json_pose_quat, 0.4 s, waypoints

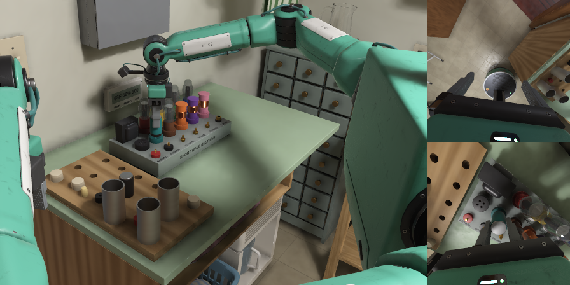R 601 -528 1017, 1 0 -100, 30 -95 1, 33. L 621 137 1165, 0 0 -100, 0 -100 0, 110. Base. Camera 310 555 1572, 9 -87 -49, -99 -14 6
{"right": {"position": [0.601, -0.528, 1.017], "rotation": [0.003, 0.989, 0.151, 0.004], "gripper": 0.033}, "left": {"position": [0.621, 0.137, 1.165], "rotation": [0.000, 1.000, 0.000, 0.000], "gripper": 0.110}, "base": [0.000, 0.000, 0.000]}

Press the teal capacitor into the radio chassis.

{"right": {"position": [0.601, -0.528, 0.999], "rotation": [0.000, 0.988, 0.152, -0.002], "gripper": 0.000}, "left": {"position": [0.622, 0.135, 1.165]}}
